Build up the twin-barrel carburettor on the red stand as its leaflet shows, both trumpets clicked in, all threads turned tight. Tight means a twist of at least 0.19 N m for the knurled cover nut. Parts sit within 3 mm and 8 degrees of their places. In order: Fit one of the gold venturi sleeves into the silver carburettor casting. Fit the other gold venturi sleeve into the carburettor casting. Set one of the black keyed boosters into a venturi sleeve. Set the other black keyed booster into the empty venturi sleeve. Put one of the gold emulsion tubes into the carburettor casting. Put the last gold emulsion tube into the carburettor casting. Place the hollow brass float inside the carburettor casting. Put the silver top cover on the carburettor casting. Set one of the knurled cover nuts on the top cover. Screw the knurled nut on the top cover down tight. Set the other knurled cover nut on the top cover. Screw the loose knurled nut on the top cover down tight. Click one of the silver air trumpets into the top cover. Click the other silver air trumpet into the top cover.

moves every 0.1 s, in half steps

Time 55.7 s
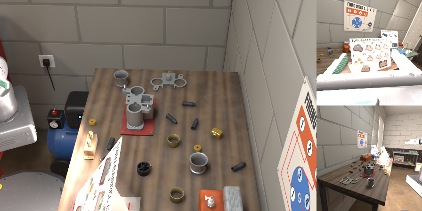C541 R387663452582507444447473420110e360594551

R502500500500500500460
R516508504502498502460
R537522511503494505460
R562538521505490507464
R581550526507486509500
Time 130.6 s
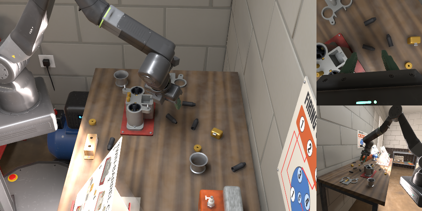C541 R507725512523589539585501447060e432614522

R597532469471502516500
R597530469471502516500
R595530469471502516500
R593530469471502516500
R587528470472500514500
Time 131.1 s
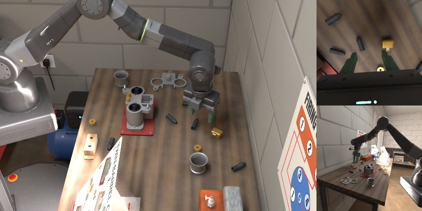C541 R536734502507599512584501446060e454635525

R568522475478500511500
R545516482485500508500
R519508491
hold
R498496502
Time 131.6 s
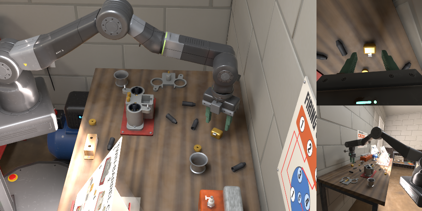C541 R547738498500600500584500446060e463651526

hold
R498502502500502500500
R498514500500504500500
R500528500500506500500
R500532500
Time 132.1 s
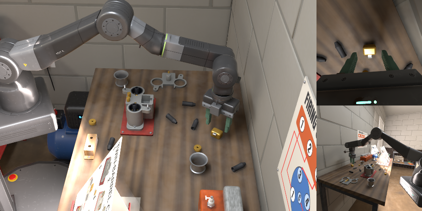C541 R548741498500600500583500444060e464652526

R498530500500504500500
R498526500
R498522502
hold
R496502501
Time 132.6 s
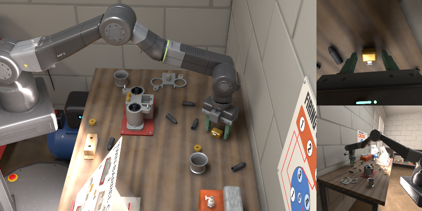C541 R548748498500600500582500442060e466656526

R496498501500500500497
R498498500500500500496
hold
hold
R498496502
hold
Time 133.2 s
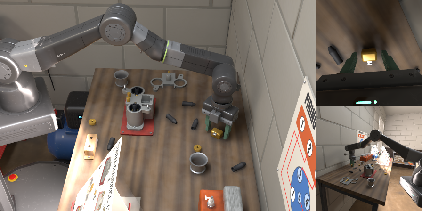C541 R548748498500600500582500442060e466656525

hold
hold
hold
R498498502500500500497
hold
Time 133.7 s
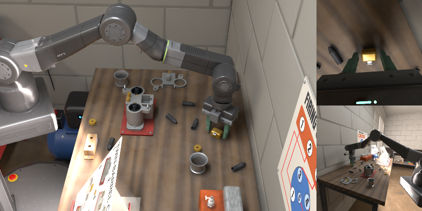C541 R548748498500600500582500442053e466656526

R496498501500500500497
hold
R498496500500500498497
hold
R498498502500500500497
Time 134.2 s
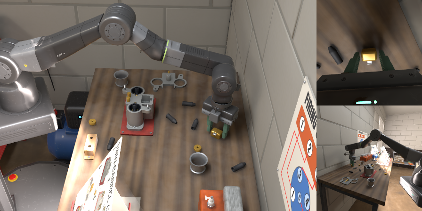C541 R548748498500600500582500442044e465655525

hold
R498498502498500500497
hold
R498498502500500500497
hold
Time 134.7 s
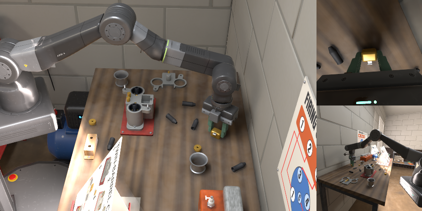C541 R548748498500600500582500442038e465656526

R498498500500500500497
hold
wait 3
R494470503500496500500
R487446506500488500500
R466444513500470498500
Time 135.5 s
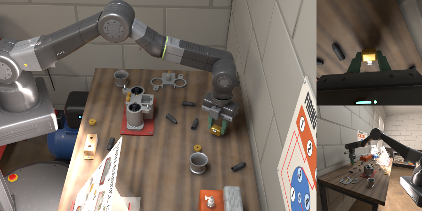C541 R547742499500600500584500446037e464652526

R449460521500452500500
R440468526500444500500
R438476526500442500500
R436476525500440500500
R436476525500440502500
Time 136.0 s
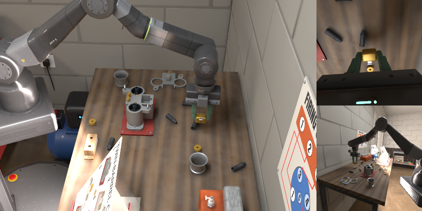C541 R532735505501600500600499493037e453633530

R436476527500440502500
R438478528500440500500
R436476525500440500500
R436476525500440500500
R438476526500440500500
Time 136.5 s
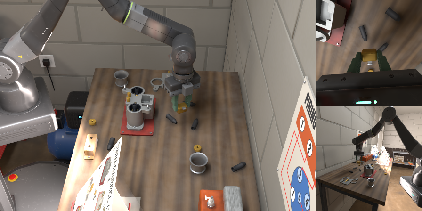C541 R517729511501600500590500543037e440619533

R438476526500440502500
R438478526500440502500
R442480524500444500500
R446480523500450500500
R451480521500452500500
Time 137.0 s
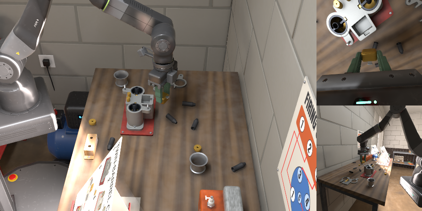C541 R500723518501600500551500586037e428609537

R453482520500454500500
R451484519500456502500
R451490519500456502500
R455500518500458500500
R470518512500472500500
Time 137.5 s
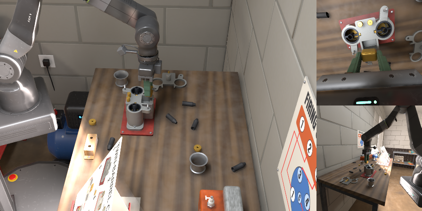C541 R487721523500600500511500599037e418603539

R485532506500488500500
R496524501
hold
R498498500500500500500
hold
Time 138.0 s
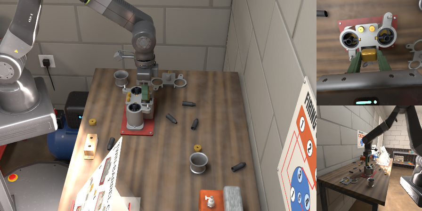C541 R486725524500600500506500600037e419604539

R498500500
R496504499
R496508499
R498508500
R498508500
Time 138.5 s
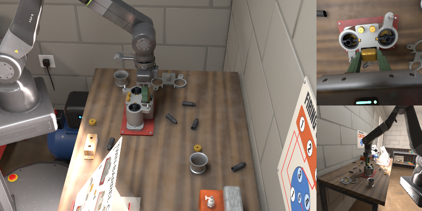C541 R486727524500600500506500600037e420604539

R498508502
R498508502
R498508500
R498508500
R498506500
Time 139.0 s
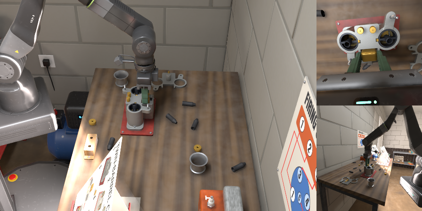C541 R486730524500600500506500600037e422605539

hold
hold
hold
R498498502500500500509
hold
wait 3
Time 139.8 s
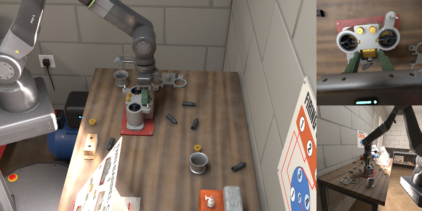C541 R486730524500600500506500600046e422606539

hold
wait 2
R497480504502504500494
R501466510506510503500
R503472521511522506500
R506490529517532508500
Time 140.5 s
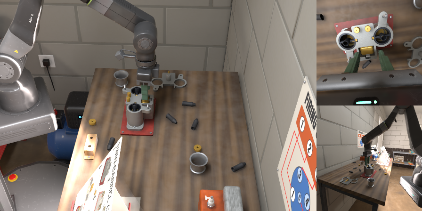C541 R486725526498600504514496599040e421605539

R507498535519536509500
R509498536519536509500
R507498533519536509500
R507496533519534509500
R507496533517532508500
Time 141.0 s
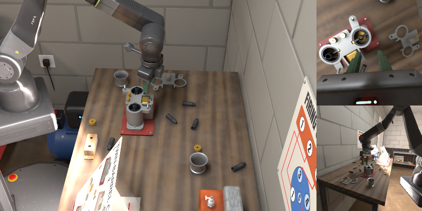C541 R489725535494597523547482587040e424607538

R507496533517532510500
R510496532519534509500
R509496534519536509500
R509496536519538509500
R513496538521540509500
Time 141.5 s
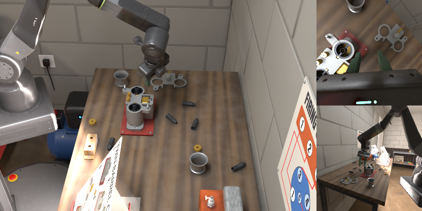C541 R492725544496591540574475563040e427608537

R515496538523542511500
R514494542525546512500
R516494545525548512500
R516494545527548512500
R518494545526550514500
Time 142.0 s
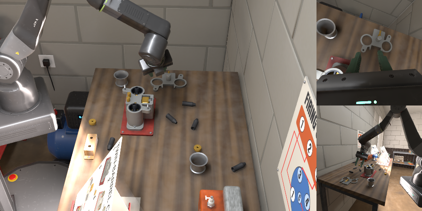C541 R497724556509580559595475520040e428609536

R518494543526550514500
R518492543525548512500
R518494543525548512500
R520494543527550512500
R519500539527550512500
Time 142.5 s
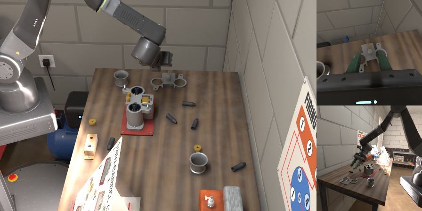C541 R503723567530567568595488470040e428609537

R516516532523542511500
R513534526517534508500
R508542515510520503500
R501538506504508501500
R498520502
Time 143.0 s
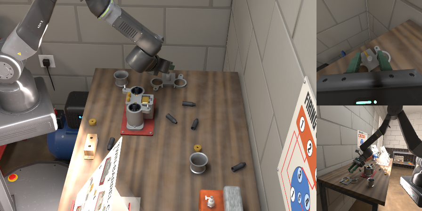C541 R507731573543560567584500446040e434613538

R496506499
hold
hold
R503518508
R506538515
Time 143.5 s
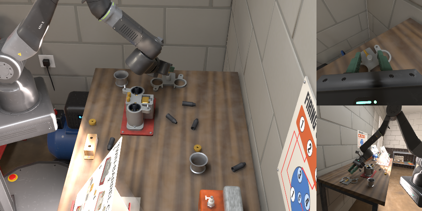C541 R507733574544560567584500446040e436615538

R508544517
R506536513
R505532511
R503528508
R501516506
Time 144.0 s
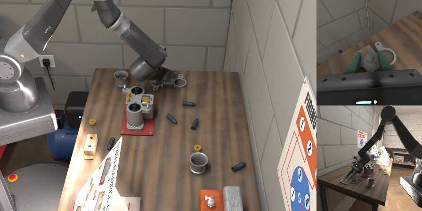C541 R509744577543560567584500446040e444622539

hold
hold
R498498500500500500460
hold
hold
hold
